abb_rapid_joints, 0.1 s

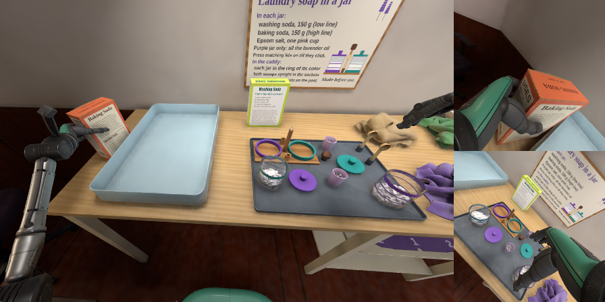R joints 9 67 37 121 83 -97 5, 402 -393 291, -1 0 -100, 97 26 -1, 96, tips 15 -12 123, 21 106 124, 4 106 125, -13 107 122, -28 104 102. L joints 18 29 21 90 17 -40 81, 619 538 138, 87 -25 -42, -27 -96 0, 61, tips 14 -1 124, 21 -77 125, 4 -78 125, -13 -77 121, -27 -87 110. Torso joints 242. Base. Head 3 37. Camera 142 4 497, 72 4 -70, 5 -100 -1
T_ROB_R: MoveAbsJ [8.7,67.0,36.5,120.6,82.5,-96.9,5.0], vmax, fine, tool0;
T_ROB_R: g_MoveTo 96.0;
T_ROB_R: Set_thumb [15.2,-12.3,123.0];
T_ROB_R: Set_index [21.1,105.7,124.2];
T_ROB_R: Set_middle [4.0,106.3,125.3];
T_ROB_R: Set_ring [-12.5,106.7,121.6];
T_ROB_R: Set_little [-28.1,104.4,102.2];
T_ROB_L: MoveAbsJ [17.9,29.1,20.7,90.4,17.1,-40.3,81.1], vmax, fine, tool0;
T_ROB_L: g_MoveTo 61.4;
T_ROB_L: Set_thumb [14.5,-0.7,124.1];
T_ROB_L: Set_index [21.0,-76.6,125.3];
T_ROB_L: Set_middle [4.5,-77.6,125.1];
T_ROB_L: Set_ring [-12.6,-77.2,121.2];
T_ROB_L: Set_little [-26.8,-87.0,109.8];
Set_torso [241.9];
Set_base [0.0,0.0,0.0];
Set_head [2.9,36.9];

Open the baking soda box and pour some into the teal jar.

T_ROB_R: MoveAbsJ [8.7,67.0,36.4,120.5,82.5,-96.8,5.0], vmax, fine, tool0;
T_ROB_R: Set_thumb [14.9,-12.0,123.1];
T_ROB_R: Set_index [21.1,105.6,124.2];
T_ROB_R: Set_ring [-12.6,106.7,121.6];
T_ROB_L: MoveAbsJ [18.0,29.2,20.6,90.2,17.1,-40.4,81.1], vmax, fine, tool0;
T_ROB_L: g_MoveTo 58.0;
T_ROB_L: Set_thumb [14.8,-0.9,124.3];
T_ROB_L: Set_index [21.0,-77.6,125.3];
T_ROB_L: Set_middle [4.5,-72.5,125.1];
T_ROB_L: Set_ring [-12.6,-78.2,121.2];
T_ROB_L: Set_little [-27.6,-90.7,108.4];
Set_base [0.0,-0.2,0.0];
